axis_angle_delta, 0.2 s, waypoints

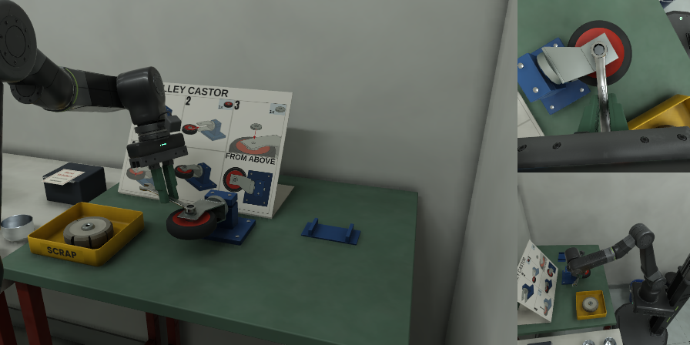R 580 82 102, -9 -29 -95, -98 21 3, 12. Base. Camera -78 -538 518, 79 48 -38, 52 -85 0

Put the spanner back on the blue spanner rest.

position: 0.0 0.0 0.6; rotation: -0.38 -0.11 0.92 0.3; gripper: 0.0
base: 0.0 0.0 0.0
